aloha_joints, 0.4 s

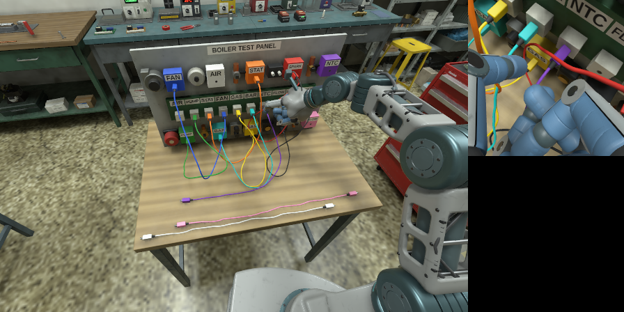R joints 70 -83 29 78 -29 31 115, 649 120 214, 44 53 -72, 33 -84 -42, 6, tips 0 -39 157, -23 0 98, 0 -14 135, -1 0 151. Torso joints 589. Base. Head 9 50. Camera 17 175 697, 64 10 -76, 15 -99 0
[1.213, -1.447, 0.514, 1.363, -0.508, 0.544, 2.013, 0.03, 0.000, -0.039, 0.157, -0.023, 0.000, 0.098, 0.000, -0.014, 0.135, -0.001, 0.000, 0.151, 0.589, 0.000, 0.000, 0.000, 0.155, 0.864]

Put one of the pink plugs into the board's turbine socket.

[1.424, -1.617, 0.271, 1.642, -0.504, 0.518, 1.995, 0.06, 0.000, -0.039, 0.157, -0.023, 0.000, 0.098, 0.000, -0.010, 0.140, 0.003, 0.000, 0.148, 0.589, 0.000, 0.000, 0.000, 0.154, 0.864]
